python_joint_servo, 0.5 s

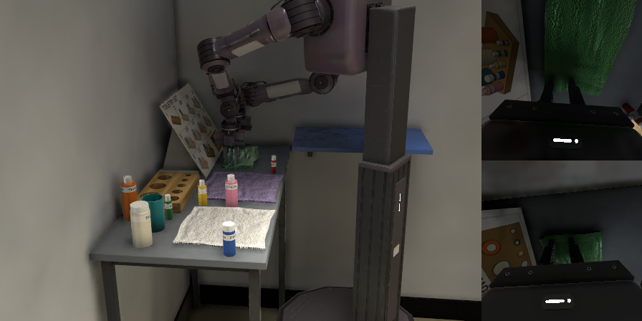R joints 26 -7 -16 54 11 -79 68, 562 -102 19, 2 -5 -100, -88 -48 1, 26. L joints 68 17 -110 71 -58 -12 84, 459 76 20, 0 0 -100, -87 -49 0, 26. Torso joints 870. Base. Camera -766 1599 688, 58 -75 -32, -80 -61 -2
right.servo_j([0.448, -0.121, -0.281, 0.935, 0.188, -1.386, 1.187])
right.gripper.move(0.026)
left.servo_j([1.181, 0.288, -1.915, 1.243, -1.016, -0.217, 1.468])
left.gripper.move(0.026)
torso.move(0.870)
base.move(0.000, 0.000, 0.000)

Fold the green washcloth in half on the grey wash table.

right.servo_j([0.446, -0.121, -0.285, 0.958, 0.192, -1.403, 1.186])
left.servo_j([1.193, 0.299, -1.908, 1.260, -1.029, -0.218, 1.474])
